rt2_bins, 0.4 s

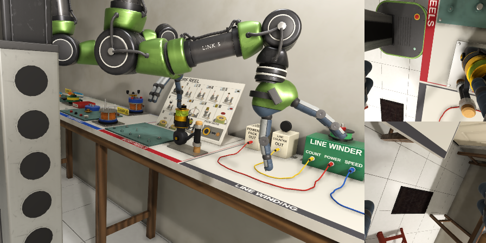R 235 -555 185, 19 -55 -82, 46 -68 56, 126, tips 0 -75 146, 12 74 147, -12 74 147. L 392 5 188, -21 -1 -98, 98 2 -21, 126, tips 0 69 147, 12 -74 147, -12 -74 147. Base. Camera -327 -747 338, 72 67 -21, 69 -72 7

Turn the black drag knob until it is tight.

0 128 128 128 128 128 128 0 128 128 128 128 128 128 128 128 128 129 132 128 128 128 128 0 128 132 127 128 128 128 128 128 128 128 128 128
